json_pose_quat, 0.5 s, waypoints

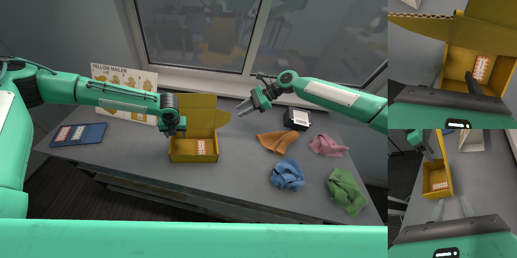R 633 -202 210, -1 71 -71, 100 -1 -2, 40. L 549 92 129, 16 -1 -99, 3 -100 2, 66. Base. Head 1 50. Camera 134 0 677, 64 1 -77, 2 -100 0
{"right": {"position": [0.633, -0.202, 0.210], "rotation": [0.276, -0.660, -0.647, -0.263], "gripper": 0.040}, "left": {"position": [0.549, 0.092, 0.129], "rotation": [0.008, 0.997, 0.016, 0.081], "gripper": 0.066}, "base": [0.000, 0.000, 0.000], "head": [0.017, 0.874]}

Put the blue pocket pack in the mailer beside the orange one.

{"left": {"position": [0.548, 0.234, 0.144], "rotation": [0.003, 0.996, 0.026, 0.082]}}
